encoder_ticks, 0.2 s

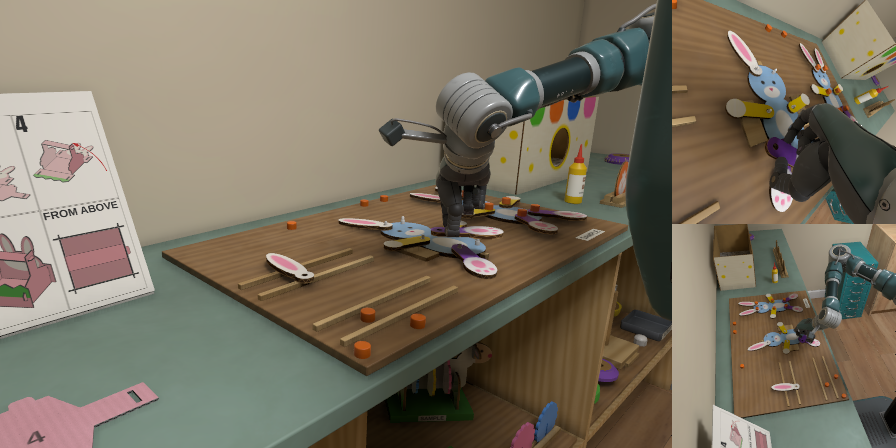R joints 98 59 -112 128 -127 97 -59, 450 -244 59, -4 -3 -100, 64 -77 0, 11, tips 17 29 106, 17 66 108, 6 45 63, -10 42 56, -22 41 51. Torso joints 618. Base. Camera 19 417 312, 69 -66 -30, -69 -72 1
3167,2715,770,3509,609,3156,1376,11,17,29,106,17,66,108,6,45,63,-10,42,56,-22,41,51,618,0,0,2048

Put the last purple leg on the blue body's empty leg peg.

3175,2796,744,3488,590,3142,1363,0,17,36,103,18,59,105,6,45,63,-10,42,56,-21,41,51,617,0,0,2048
